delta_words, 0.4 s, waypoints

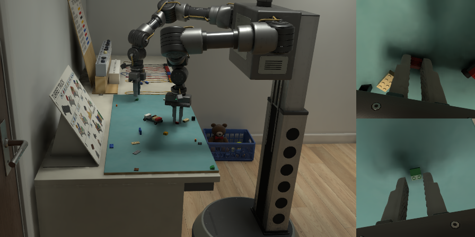R -189 617 1916, 0 100 0, 28 0 96, 22. L 24 637 1611, 0 100 0, -98 0 17, 15. Base. Camera 668, 2 36 93, 100 -4 0

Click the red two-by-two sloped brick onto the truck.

R right 0 cw 1 L left 3 up 7 ccw 2 close 15 B500500500
